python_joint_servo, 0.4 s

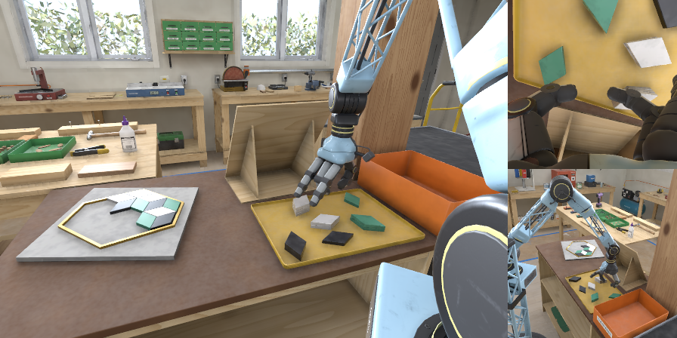R joints 69 35 3 110 -3 35 -127, 313 -569 941, 1 0 -100, 45 89 0, 46, tips 0 -36 158, 30 124 157, 0 34 161, -30 125 157. Torso joints 544. Base. Camera 197 210 1329, 41 -82 -39, -89 -45 1
arm.servo_j([1.200, 0.609, 0.059, 1.917, -0.048, 0.617, -2.214])
arm.gripper.move(0.046)
arm.move_thumb(0.000, -0.036, 0.158)
arm.move_index(0.030, 0.124, 0.157)
arm.move_middle(0.000, 0.034, 0.161)
arm.move_ring(-0.030, 0.125, 0.157)
torso.move(0.544)
base.move(0.000, 0.000, 0.000)

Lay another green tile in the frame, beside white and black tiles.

arm.servo_j([1.289, 0.680, 0.046, 1.826, -0.046, 0.631, -2.261])
